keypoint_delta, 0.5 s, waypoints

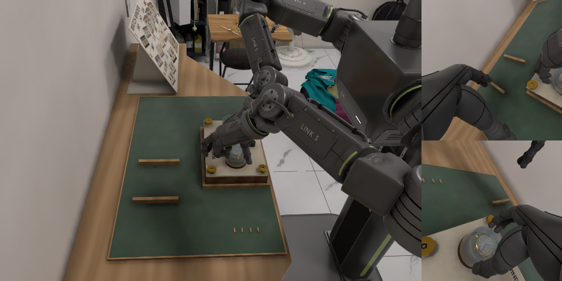R 91 616 658, 0 100 0, -84 0 -54, 60, tips 12 3 104, 20 76 106, 5 76 105, -8 35 49, -18 34 44. L 55 528 539, 1 100 0, 95 0 -30, 81, tips 13 11 103, 20 -89 104, 6 -90 106, -8 -34 55, -18 -33 50. Base. Camera 1539, 2 67 75, 100 -3 0

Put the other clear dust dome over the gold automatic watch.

R491409543520499506480499493t500486499i500513499m500514500r500499505l500499504 L500500500501500500501500500t500500500i500500500m500500500r500500500l500500500 B500500500
